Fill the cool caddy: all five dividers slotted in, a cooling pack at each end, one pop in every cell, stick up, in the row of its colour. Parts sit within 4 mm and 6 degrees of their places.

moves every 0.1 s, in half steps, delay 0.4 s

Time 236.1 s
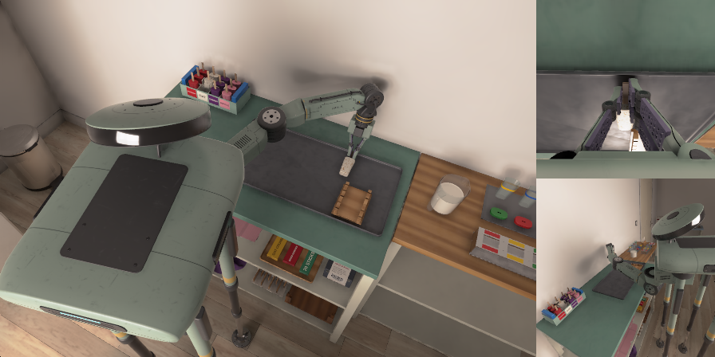C552 R586770489490597480591500458009e506721475

R397464555524500488500e361454566
R395464557526500488500e361456548
R393464557526500488500e364460534
R393466557526500488500
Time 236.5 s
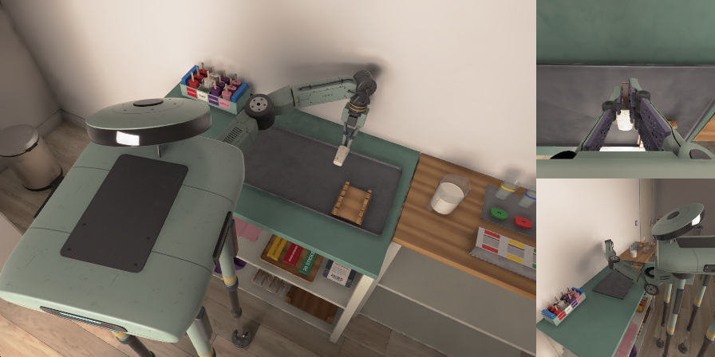C552 R574757496496600491591500458009e489712486

R397466557526500488500e374496520
R397466557526500488500
R395464559524500488500
R395464557524500488500e376492486
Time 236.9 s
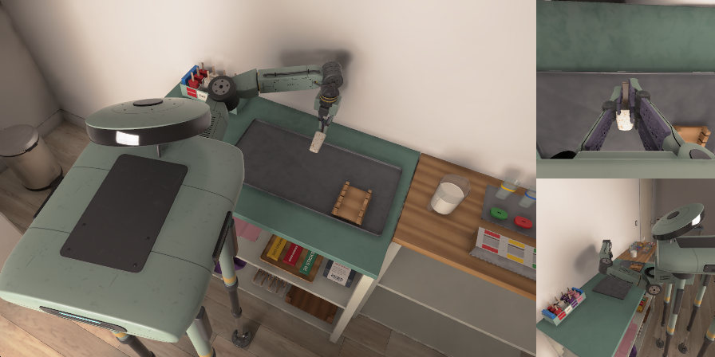C552 R554751507504599509591500458009e466705493

R395464559526500488500e372480470
R395466559528500488500e376482460
R395464557526500488500e383500459
R395464557526500488500e387518459
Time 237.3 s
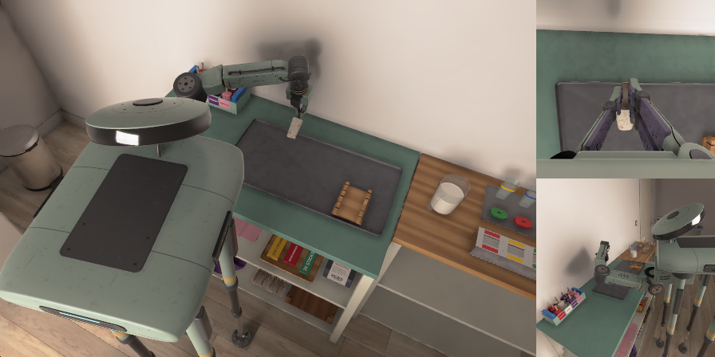C552 R529742520515594531591499458009e431703495

R397466557526500488500e393526455
R395464559528500488500e397530449
R395464557526500488500e405540447
R397464555526498488500e413548447
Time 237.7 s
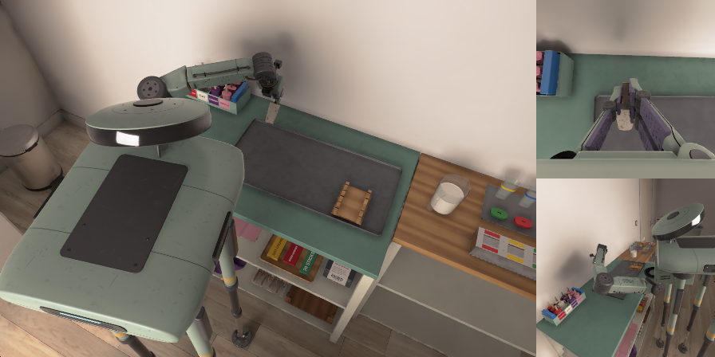C552 R509736531522585547591500457009e411702488

R395464557528498486500e419552443
R395464557528500486500e427554441
R395464557526500488500
R395464557526500488500
